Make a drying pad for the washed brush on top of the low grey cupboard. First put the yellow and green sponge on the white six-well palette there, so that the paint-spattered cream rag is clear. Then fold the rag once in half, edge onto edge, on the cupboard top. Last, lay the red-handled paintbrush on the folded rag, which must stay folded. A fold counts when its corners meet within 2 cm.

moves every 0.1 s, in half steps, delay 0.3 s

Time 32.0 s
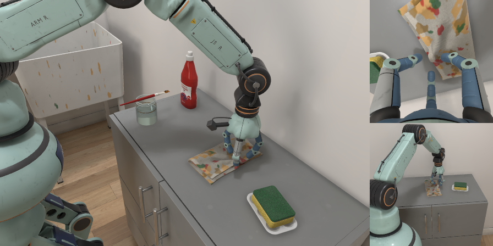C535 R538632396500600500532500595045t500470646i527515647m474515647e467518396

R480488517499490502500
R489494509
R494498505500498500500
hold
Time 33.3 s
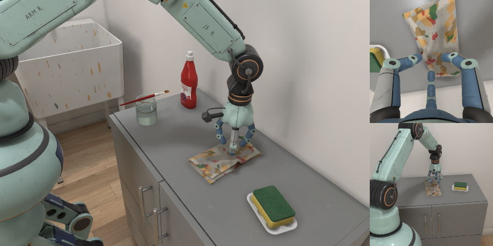C535 R536630398500600500520500598045t500470646i527515647m474515647e465515398

R506522494
R501518498
R503516499
R506514495
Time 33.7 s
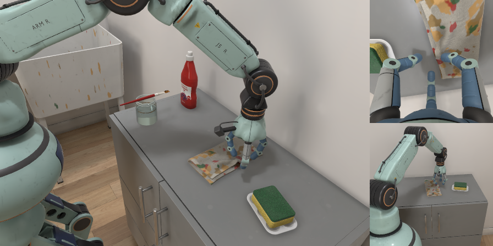C535 R543636392500600500520500598045t500470646i527515647m474515647e471525394

R507512492
R507508490
R507504492
R506502494
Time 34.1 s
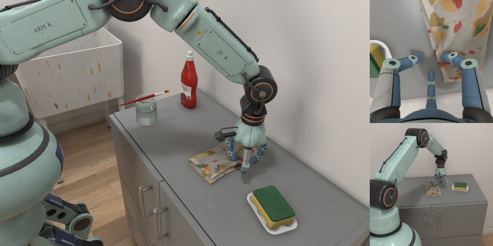C535 R543639392500600500520500598045t500470646i527515647m474515647e472527394

hold
hold
hold
R498482499500494500500
